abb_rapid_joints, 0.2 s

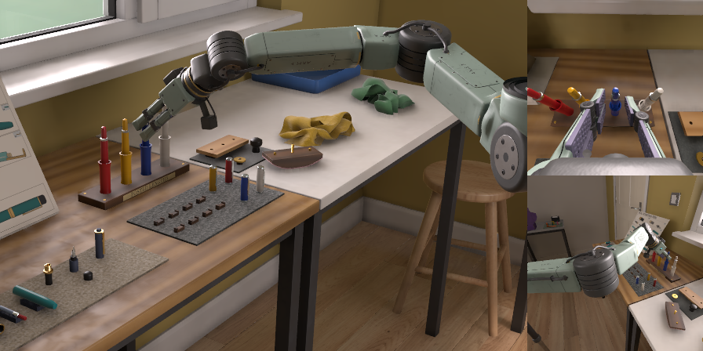R joints 45 103 -94 87 -115 57 -122, 969 -21 120, 72 -5 -69, -6 -100 1, 32. Torso joints 572. Base. Camera -15 1311 680, 45 -81 -37, -87 -49 4
MoveAbsJ [44.8,102.6,-93.8,87.4,-115.4,57.1,-122.2], vmax, fine, tool0;
g_MoveTo 31.6;
Set_torso [571.5];
Set_base [0.0,0.0,0.0];

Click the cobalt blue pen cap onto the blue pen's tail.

MoveAbsJ [44.8,102.6,-93.8,87.5,-115.4,57.1,-122.2], vmax, fine, tool0;
Set_base [0.2,0.0,0.0];
